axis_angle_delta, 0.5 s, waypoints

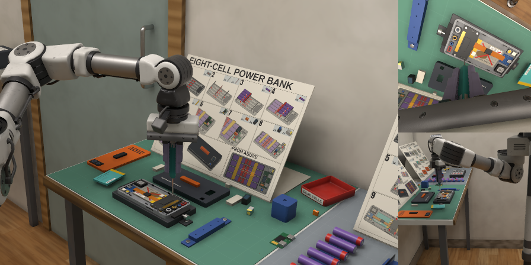R 652 -9 951, 0 0 -100, -80 60 0, 14. Base. Camera 132 -912 1466, 51 77 -38, 84 -53 3

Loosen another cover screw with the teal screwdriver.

position: 0.0 0.0 0.5; rotation: -0.01 0.01 1.00 15.2; gripper: 0.0
base: 0.0 0.0 0.0
